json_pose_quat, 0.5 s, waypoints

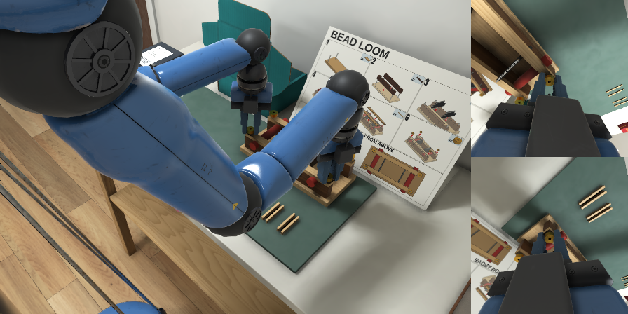R 557 -204 94, 0 0 -100, -88 47 0, 19. L 558 32 95, -1 0 -100, -64 77 0, 19. Base. Camera -16 -481 734, 51 51 -69, 70 -72 -1
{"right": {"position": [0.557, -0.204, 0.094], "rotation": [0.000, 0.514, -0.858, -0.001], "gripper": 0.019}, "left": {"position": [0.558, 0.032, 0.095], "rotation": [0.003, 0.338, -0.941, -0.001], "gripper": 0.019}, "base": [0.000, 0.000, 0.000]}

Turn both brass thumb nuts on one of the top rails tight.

{"right": {"position": [0.558, -0.204, 0.095], "rotation": [0.000, 0.290, -0.957, -0.001], "gripper": 0.034}, "left": {"rotation": [0.003, 0.098, -0.995, -0.002], "gripper": 0.030}}
